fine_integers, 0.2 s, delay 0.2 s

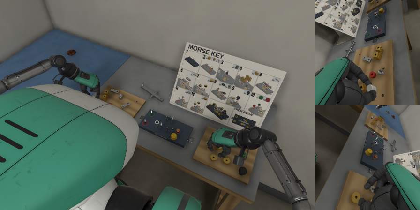R 430 -239 77, 0 0 -100, 23 97 0, 10, tips 16 29 124, 15 65 125, 6 43 74, -10 40 66, -21 39 59. L 444 341 85, -1 0 -100, -48 88 0, 2, tips 18 -35 124, 16 -59 125, 7 -45 63, -10 -43 56, -22 -42 50. Base. Camera -45 -220 849, 58 28 -77, 44 -90 1
43028,-23939,7669,3667,31191,-35,1047,1561,2882,12384,1549,6536,12534,614,4322,7413,-1011,4028,6586,-2149,3928,5923,44387,34141,8470,7784,-30382,-1,232,1766,-3473,12391,1569,-5881,12533,653,-4531,6288,-999,-4301,5589,-2192,-4169,5041,0,0,0

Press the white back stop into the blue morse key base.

43070,-23975,7705,3670,31186,-30,1060,1543,2863,12385,1537,6500,12491,604,4334,7435,-1016,4034,6508,-2119,3908,5873,46719,25994,7934,6656,-30721,11,0,1937,-6072,11290,2114,-3181,11251,649,-4486,6289,-1010,-4324,5582,-2138,-4126,5069,9,18,2
